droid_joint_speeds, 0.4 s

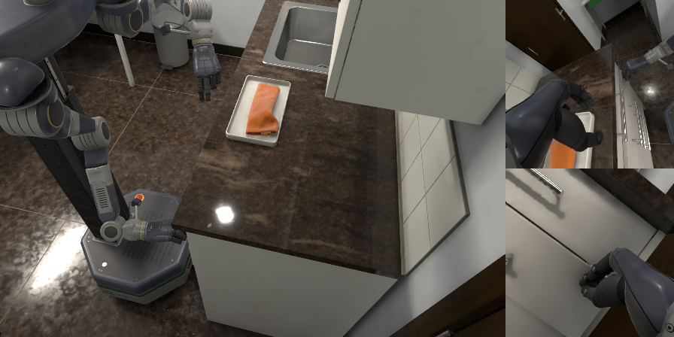R joints 78 -31 -13 72 89 -73 -138, 364 -162 703, 70 16 -70, 68 15 72, 0, tips 16 42 124, 24 50 126, 6 49 124, -10 42 61, -22 40 55. L joints 82 82 -82 129 103 -61 -21, 336 158 1043, 4 -8 -100, -43 90 -9, 45, tips 15 -17 124, 24 -77 126, 7 -77 126, -10 -41 66, -21 -39 60. Torso joints 604. Base. Camera 658 -655 1761, -11 61 -79, 97 23 3

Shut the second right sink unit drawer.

[0.01, 0.01, -0.02, -0.02, 0.02, 0.00, -0.03, 1.00, 0.000, 0.000, 0.000, 0.000, 0.000, 0.000, 0.000, 0.000, 0.000, 0.000, 0.000, 0.000, 0.000, 0.000, 0.000, 0.00, 0.00, 0.00, 0.00, 0.00, 0.00, 0.00, 0.53, 0.000, 0.000, 0.000, 0.000, 0.000, 0.000, 0.000, 0.000, 0.000, 0.000, 0.000, 0.000, 0.000, 0.000, 0.000, 0.000, 0.000, 0.000, 0.000]
